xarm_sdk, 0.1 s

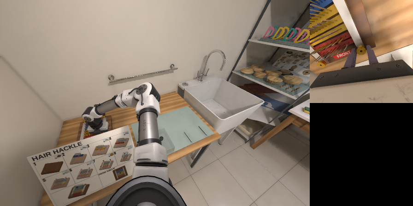R 696 263 828, 0 1 -100, -1 -100 -1, 31. Base. Camera 252 -15 1474, 74 -14 -66, -18 -98 0
arm.set_servo_cartesian([696.0, 263.2, 828.3, -179.7, 0.0, -0.4])
arm.set_gripper_position(241)
base.move(0.0, 0.0, 0.0)

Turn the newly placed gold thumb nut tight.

arm.set_servo_cartesian([696.6, 263.5, 827.9, -179.7, 0.0, 30.1])
